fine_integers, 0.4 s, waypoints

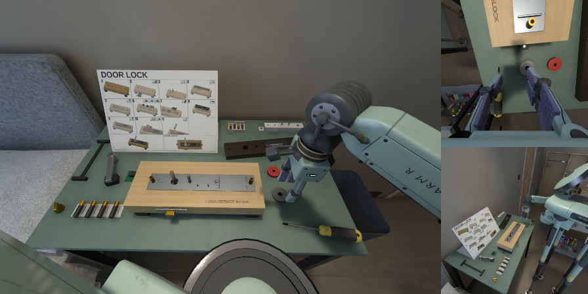R 507 -52 130, 0 1 -100, 96 27 0, 46. Base. Head 22 48. Camera 229 29 537, 62 25 -74, 37 -93 0
50653,-5193,12979,-18943,-25007,-79,4603,0,0,0,3834,8390

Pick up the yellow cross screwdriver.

48899,-20792,10801,-19824,-24318,-1,4604,-14,-7,1,3804,8379
